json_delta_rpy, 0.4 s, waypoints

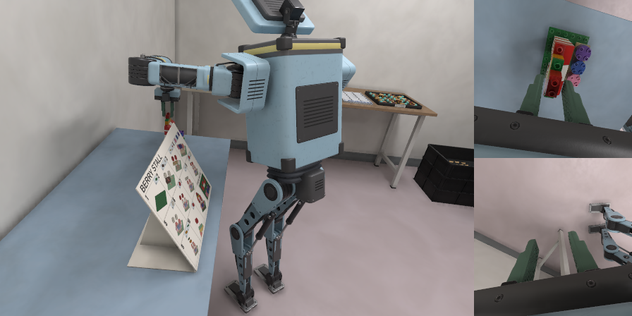R 426 -314 184, 1 0 -100, -99 -11 -1, 44. L 477 304 154, 0 0 -100, -62 -78 0, 27. Base. Camera -782 910 681, 67 -57 -47, -61 -79 9

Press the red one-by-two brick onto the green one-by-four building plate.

{"right": {"position": {"x": -0.2, "y": 0.4, "z": -0.2}, "rotation": {"roll": 0.0, "pitch": 0.4, "yaw": 0.5}}, "left": {"position": {"x": -13.8, "y": -0.6, "z": 29.1}, "rotation": {"roll": 0.2, "pitch": -0.3, "yaw": -0.8}}, "base": {"forward": -0.4, "left": 0.3, "turn_left": 0.0}}
